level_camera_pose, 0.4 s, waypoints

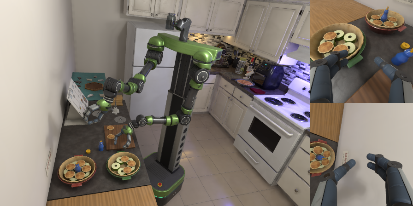R -285 635 903, -60 48 -64, -37 -87 -31, 26, tips 0 -22 145, 12 21 147, -12 21 146. L -128 969 1113, -30 58 -76, -91 7 42, 62, tips 0 40 145, 12 -39 147, -12 -39 147. Camera 1916, 6 47 88, 99 -13 0
R429659476440548436463413469026t500500500i500500500m500500500 L468742528470558424409507542062t500500500i500500500m500500500

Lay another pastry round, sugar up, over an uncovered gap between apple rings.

R429659476440548436463413469027t500499500i500501500 L455745551433541438436509576063
